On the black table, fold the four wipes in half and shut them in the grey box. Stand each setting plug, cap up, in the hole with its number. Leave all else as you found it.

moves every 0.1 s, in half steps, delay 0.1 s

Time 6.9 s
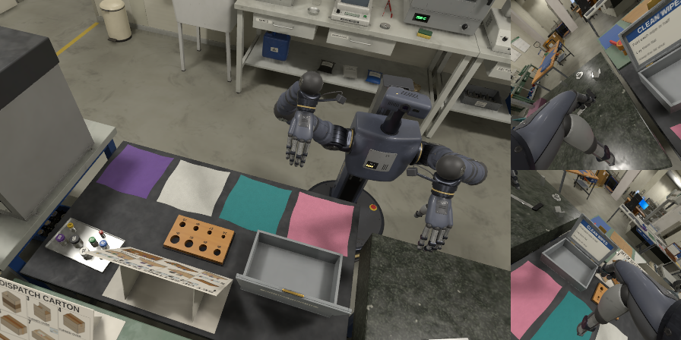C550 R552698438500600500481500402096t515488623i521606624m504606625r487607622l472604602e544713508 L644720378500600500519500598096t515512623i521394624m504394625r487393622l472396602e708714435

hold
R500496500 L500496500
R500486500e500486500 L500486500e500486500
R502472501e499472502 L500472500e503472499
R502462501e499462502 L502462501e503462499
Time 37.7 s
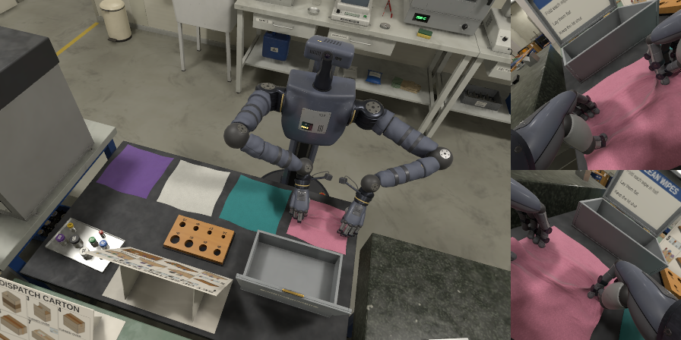C550 R570796434513599494481497402000t511558616i520540622m503565624r487554622l473555610e497712467 L610795423486599503536503593041t515481624i521425625m504425625r488425621l472423609e702735470

hold
hold
hold
L502504501
hold
hold
hold
hold
Lt498505500
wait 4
L502502501t498503500
L502500501
hold
hold
Lt500501500
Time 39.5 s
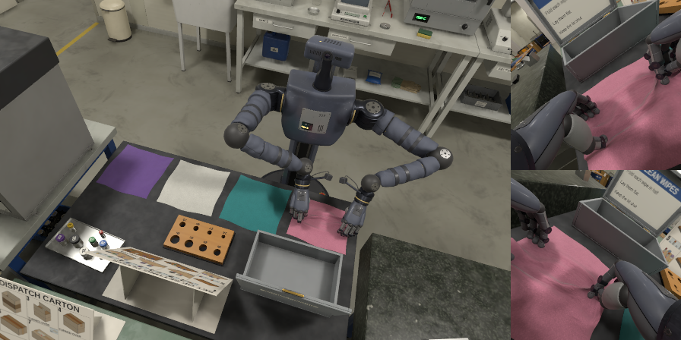C550 R570796434513599495481497402000t511558616i520540622m503565624r487554622l473555610e497712467 L610795423486599503536503593043t514484624i521425625m504425625r488425621l472423609e702735470

hold
Lt500499500
hold
hold
Lt500499500
Lt501498500
hold
Lt501498500
hold
hold
Lt500499500
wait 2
Lt500505500i500494500m500494500r500494500l500495500
L498502499t500506500
Lt500507500l500496500
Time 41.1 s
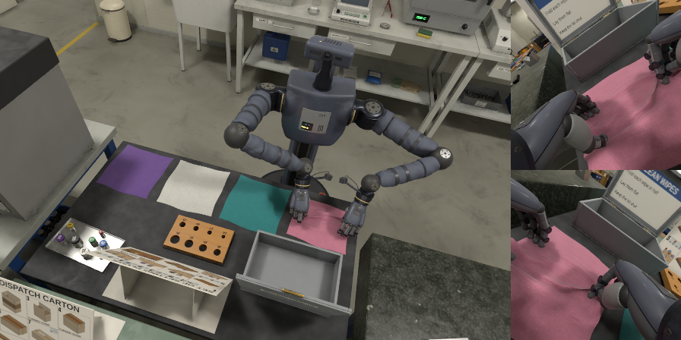C550 R570796434513599495481497402000t511558616i520540622m503565624r487554622l473555610e497712467 L610795423486599503536503593045t515483625i521422626m504422625r488422622l472420609e702735470

Lt500506499
Ll500499500
Lt501504500
Lt500501500
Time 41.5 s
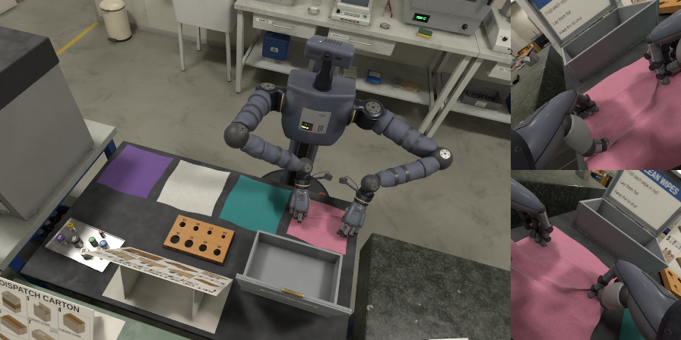C550 R570796434513599494481497402000t511558616i520540622m503565624r487554622l473555610e497712467 L610795423486599503536503593054t515489624i521420625m504420625r488419621l472417609e702735470

Lt500498501
hold
Lt500497500
hold
Lt500495500i500505500m500505500r500505500l500505500
Lt500495500
Lt500495500i500505500m500505500r500505500l500505500
Li500505500m500505500r500505500l500505500
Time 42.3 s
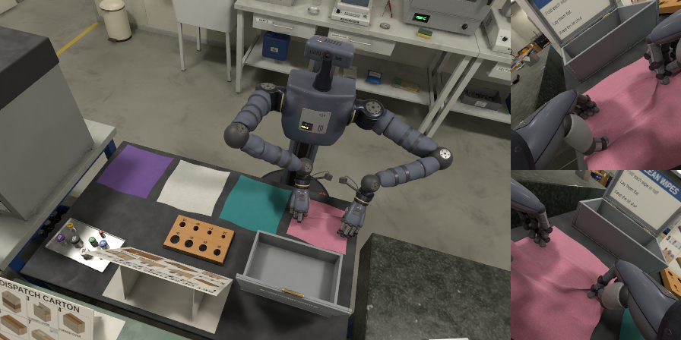C550 R570796434513599494481497402000t511558616i520540622m503565624r487554622l473555610e497712467 L610795423486599503536503593048t515486624i521423625m504423625r488423621l472421609e702735470

Lt500495500i500505500m500505500r500505500l500505500
Li500505500m500505500r500505500l500505500
Lt500495500i500505500m500505500r500505500l500505500
Lt500495500i500505500m500505500r500505500l500505500
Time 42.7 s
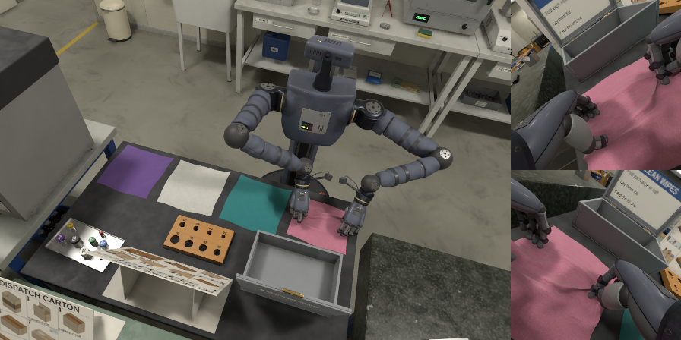C550 R570796434513599494481497402000t511558616i520540622m503565624r487554622l473555610e497712467 L610795423486599503536503593039t515482625i521429625m504427625r488429621l472427609e702735470

Lt500495500i500505500m500505500r500505500l500505500
Lt500495500i500506500m500506500r500505500l500505500
Lt500495500i500506500m500506500r500505500l500505500
Lt500494500i500506500m500507499r500505500l500505500
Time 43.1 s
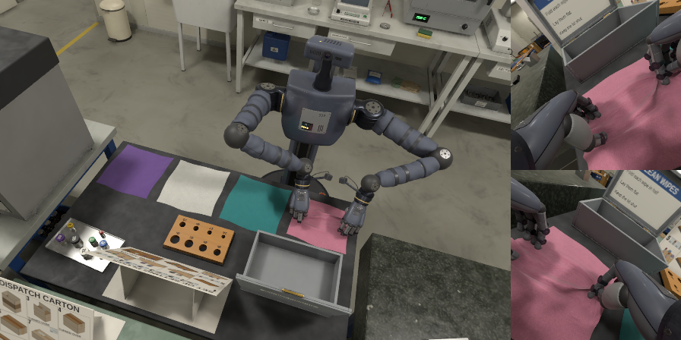C550 R570796434513599495481497402000t511558616i520540622m503565624r487554622l473555610e497712467 L610795423486599502536503593029t515477625i521436626m504431626r488435622l472433609e702735470

Lt499494500i500506500m500507499r500505500l500505500
Lt499494500i500506500m500507499r500505500l500505500
Lt500495500i500506500m500506500r500505500l501505500
Lt500494500i500507500m500506500r500505500l501505500
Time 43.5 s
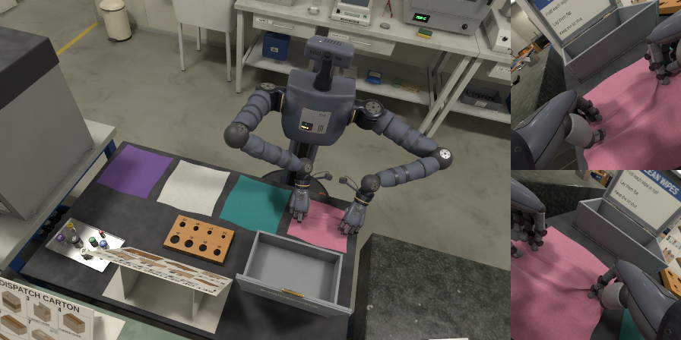C550 R570796434513599495481497402000t511558616i520540622m503565624r487554622l473555610e497712467 L610795423486599502536503593016t515470625i521443626m504436626r488441622l472440609e702735470

Lt500494499i500507499m500507499r500505500l500505500
Lt500494500i500507499m500508499r500505500l500505500
Lt500494500m500507499r500505500l500505500
Lt500493500m500507499r500505500l500505500
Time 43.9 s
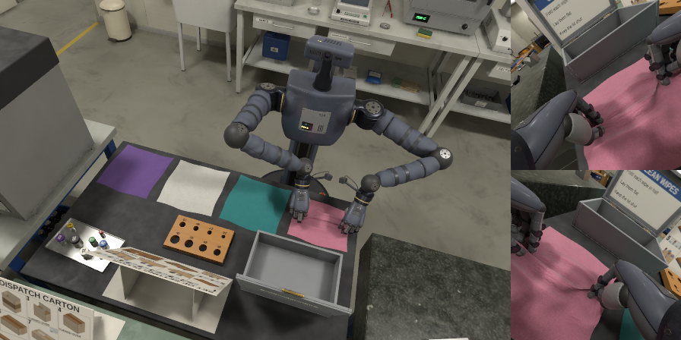C550 R570796434513599494481497402000t511558616i520540622m503565624r487554622l473555610e497712467 L610795423486599502536503593006t515466625i521449626m504440626r488448622l472446609e702735470

Lt500498499i500503499m500508499r500504500
Li500503499m500508498
Lt501485496i499507498m501505498
Lt503467488i498514494m501508495
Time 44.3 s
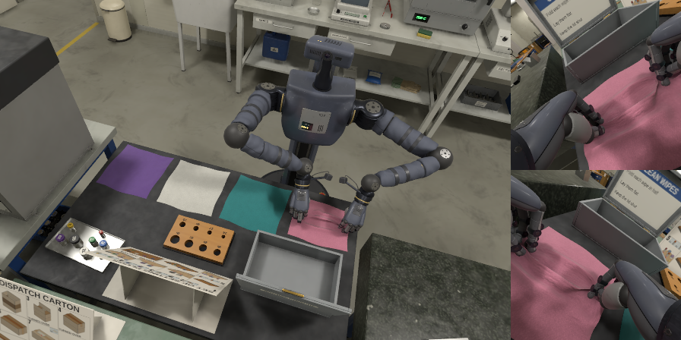C550 R570796434513599494481497402000t511558616i520540622m503565624r487554622l473555610e497713467 L610795423486599502536503593004t515466626i521451625m503445627r487452622l472451609e702735470

Lt506453476i497523489m501512493
L502506501t507452471i497527486m501513492
Lt507453471i496528485m501512493
hold
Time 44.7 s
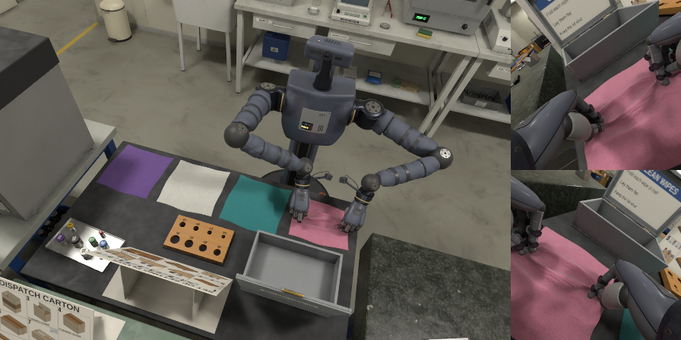C550 R570796435513599494481497402000t511558616i520540622m503565624r487554622l473555610e497713467 L610795423486599502536503593000t515461625i522448626m504447625r487453622l472451609e702735470

hold
Lm502512494
hold
hold
hold
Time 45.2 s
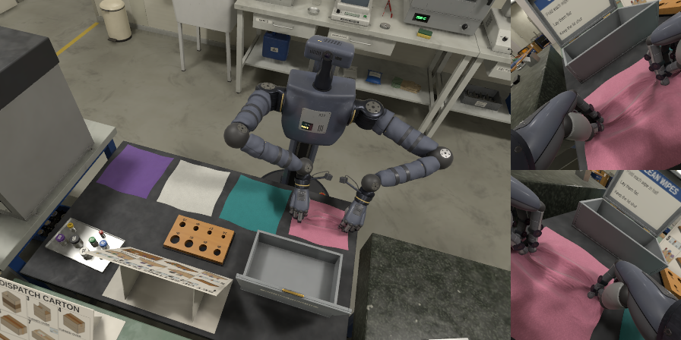C550 R570796435513599494481497402000t511558616i520540622m503565624r487554622l473555610e497713467 L610795423486599503536503593000t516460625i522448626m505447625r488453622l472451609e702735470

R500496500 L500500500
R500488500 L500492500
R498478499 L498484499
R498472499 L500476500
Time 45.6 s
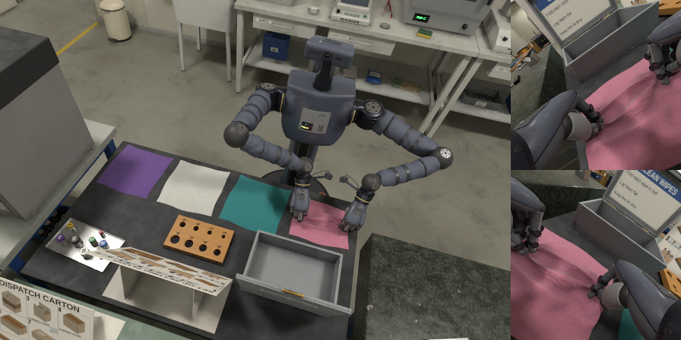C550 R570794435513599495480497402000t511558616i520540622m503565624r487553622l473555610e496712467 L610794423486599503536502593000t516460625i522448626m506447625r488453622l472451609e702735470

R500470500 L500470500
R502468501 L500466500
R500466500 L500466500
R498466499 L500468500
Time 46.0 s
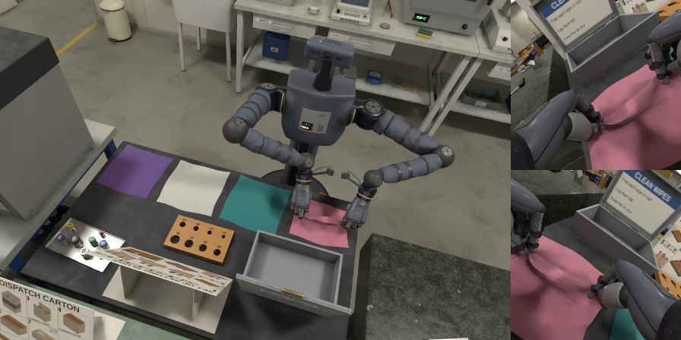C550 R570787435513599495480497402000t511558616i520540622m503565624r487553622l473555610e495708469 L610787423486599503536503593000t516460625i522448626m506447625r488453622l472451609e702733470

R498468499 L498468499
R498468499 L498468499
R499468497 L498466496
R498466496 L498468496
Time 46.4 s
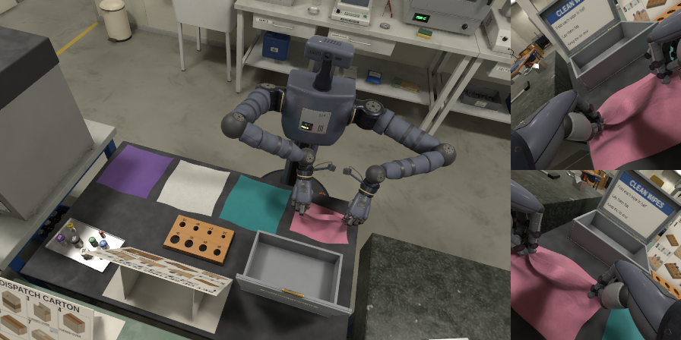C550 R570780434513599495480497402000t511558616i520540622m503565624r487553622l473555610e494703471 L610780423486599503536503593000t516460625i522448626m506447626r488453622l472451609e703730470

R496468495 L496468495
R496468495 L494468494
R494468494 L494468494e493482492
R495468493 L495468493
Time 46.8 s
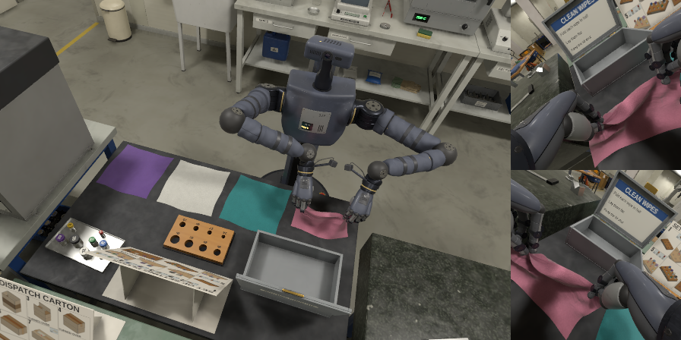C550 R569773433513599495480497402000t511558616i520540622m503565624r487553622l473555610e492699473 L609773422486599503536503593000t516460625i522448626m506447626r488453622l472451609e702728469

R493468492 L495468493
R493468492 L493468492
R493470492 L493470492
R494474494 L493474492
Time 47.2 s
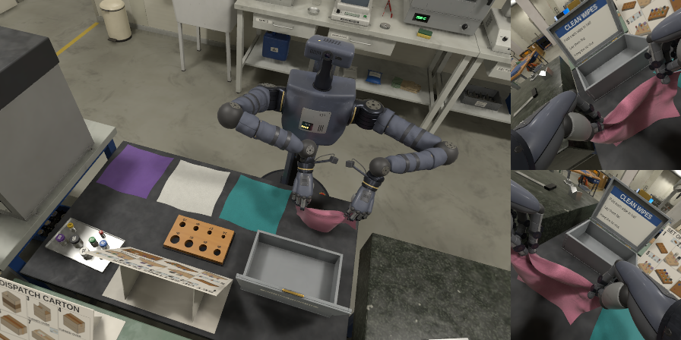C550 R568766431513599495480497402000t511558616i520540622m503565624r487553622l473555610e490695475 L607766420486599503536503593000t516460625i522448626m506447626r488453622l472451609e701725467

R494480494 L494478494
R496484495 L496484495
R498490496 L498492496
hold
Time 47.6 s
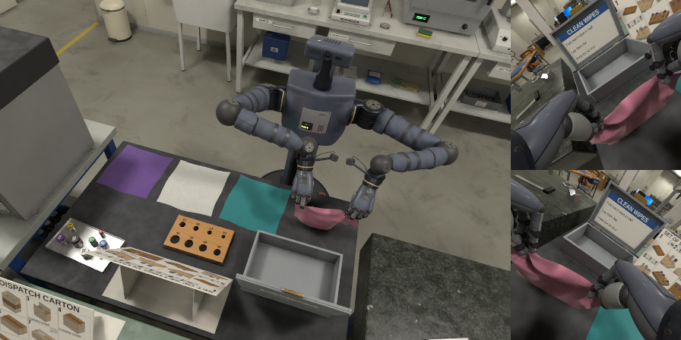C550 R567761430513599495480497402000t511558616i520540622m503565624r487553622l473555610e489693477 L606761419486599503536503593000t516460625i522448626m506447626r488453622l472451609e699723466

hold
hold
hold
hold
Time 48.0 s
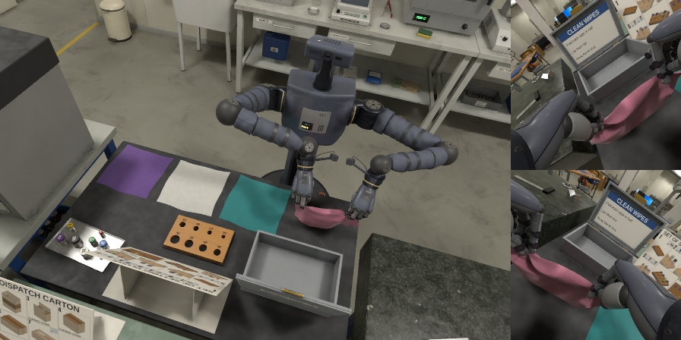C550 R566761430513599495480497402000t511558616i520540622m503565624r487553622l473555610e489693477 L606761418486599503536503593000t516460625i522448626m506447626r488453622l472451609e699723466

hold
hold
hold
hold
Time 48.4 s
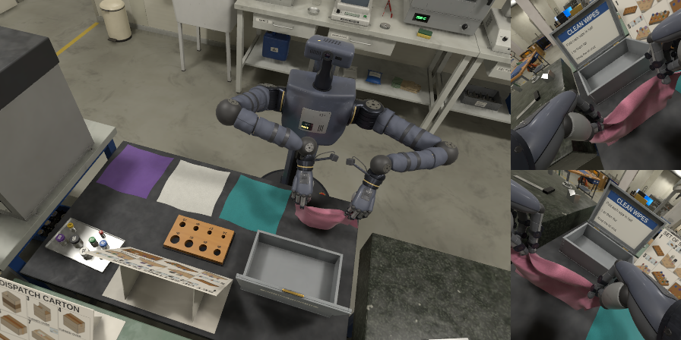C550 R566761430513599495480497402000t511558616i520540622m503565624r487553622l473555610e489693477 L606761418486599503536503593000t516460625i522448626m506447626r488453622l472451609e699723466

hold
hold
hold
hold
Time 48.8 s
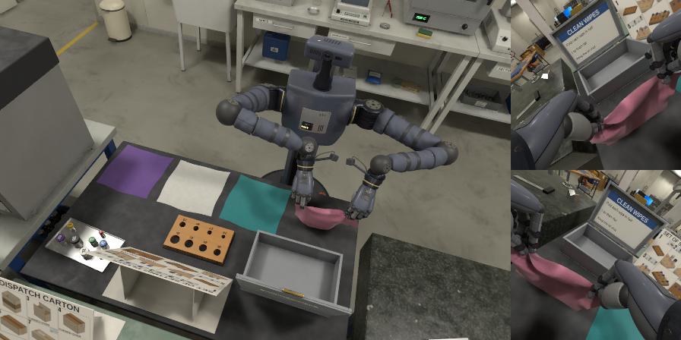C550 R566761430513599495480497402000t511558616i520540622m503565624r487553622l473555610e489693477 L606761418486599503536503593000t516460625i522448626m506447626r488453622l472451609e699723466

hold
hold
hold
hold
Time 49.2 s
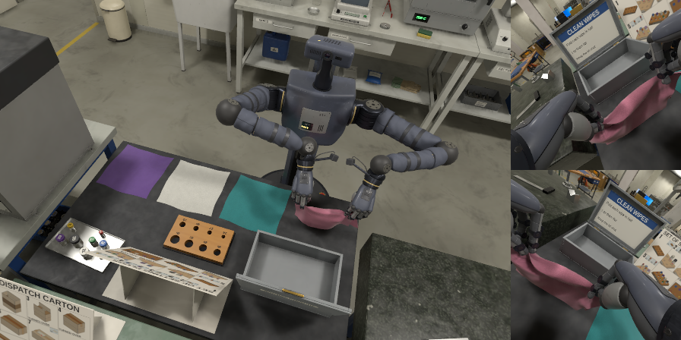C550 R566761430513599495480497402000t511558616i520540622m503565624r487553622l473555610e489693477 L606761418486599503536503593000t516460625i522448626m506447626r488453622l472451609e699723466

hold
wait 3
R492496498 L494494499
R483490497 L486490496
R475484495 L476484493
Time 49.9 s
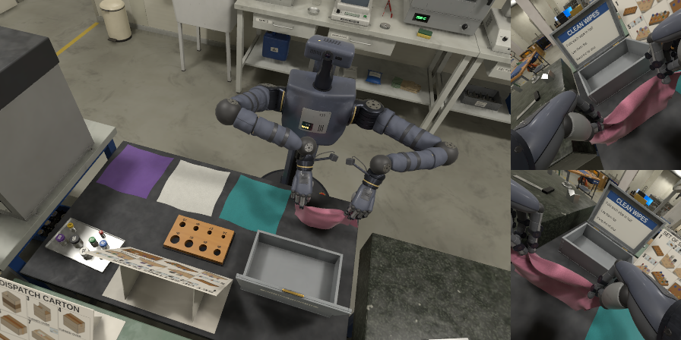C550 R565761430513599495480497402000t511558616i520540622m503565624r487553622l473555610e488693477 L606761418486599503536503593000t516460625i522448626m506447626r488453622l472451609e699723465

R470480492 L468480491
R465478489e477490524 L467478490
R464478486 L466478487500502500500
R463476483 L465478484e467484474
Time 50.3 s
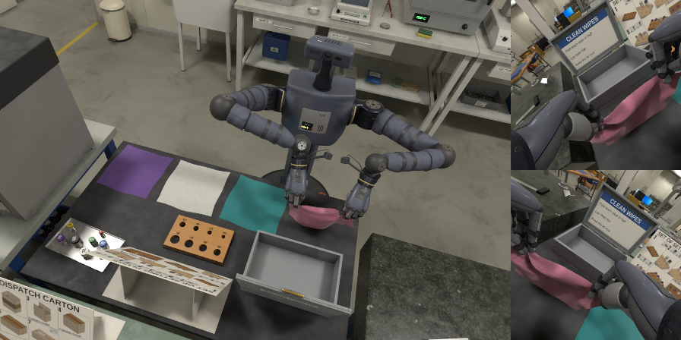C550 R559757428513599495480497402000t511558616i520540622m503565624r487553622l473555610e483692481 L599756416486599503536503593000t516460625i522448626m506447626r488453622l472451609e693721460

R463476483500502500500 L465478480e464480474
R464478482 L466478478
R468480479 L469478477
R472480477 L472480477
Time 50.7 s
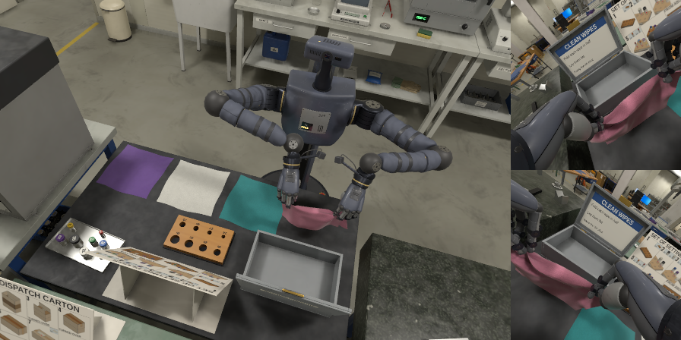C550 R551752424513599495479497402000t511558616i520540622m503565624r487553622l473555610e478691486 L591752411486599503537502593000t516460625i522448626m506447626r488453622l472451609e686718455

R473482475 L475482476
R476484474 L478484473
R478486473 L481484473
R484486472 L482486471
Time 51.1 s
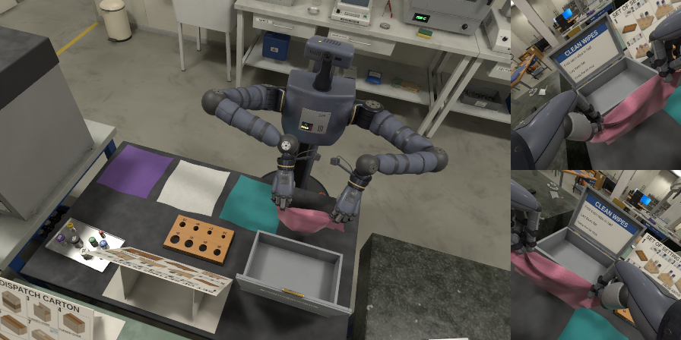C550 R545748418513599495480497402000t511558616i520540622m503565624r487553622l473555610e475692488 L586748406486599503537502593000t516460625i522448626m506447626r488453622l472451609e679716450

R485486470 L486488469498500499500
R486488469 L487488467
R487490467497502501500 L487488467
R489490463 L486488464497500501500
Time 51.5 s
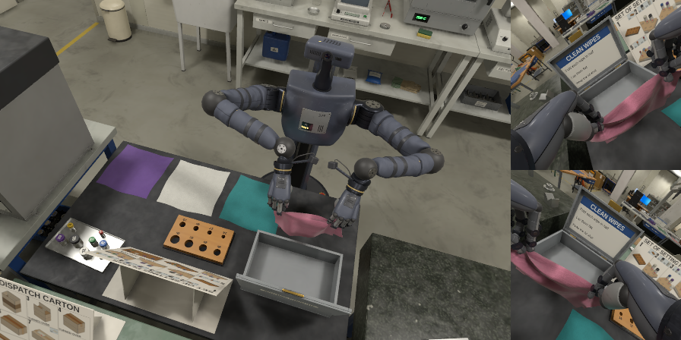C550 R542745411513599495479497402000t511558616i520540622m503565624r487553622l473555610e476692488 L583745399486599503537503593000t516460625i522448626m506447626r488453622l472451609e674715448

R487490462497500501500 L487490462496500502500
R488490461496500500500e510498492 L488492461e479492492
R488492461 L490492462497500501500
R489492463497500501500 L492492463496498502500
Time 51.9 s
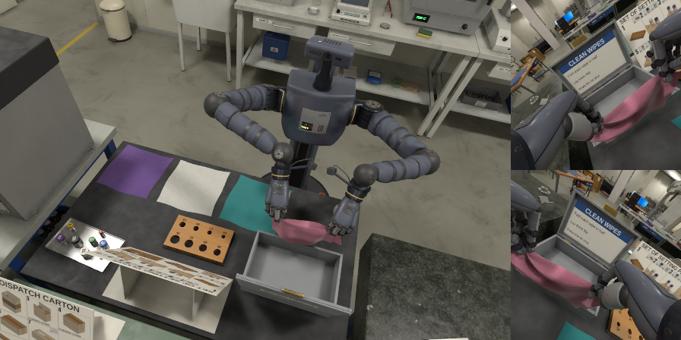C550 R539743402513599492479495402000t511558616i520540622m503565624r487553622l473555610e477693486 L580743390485599501537504593000t516460625i522448626m506447626r488453622l472451609e669714446

R491494467497500501500 L491496467497498501500
R495496474497500501500 L495498474497500501500
R496498479497500501500 L496498479497500501500
hold
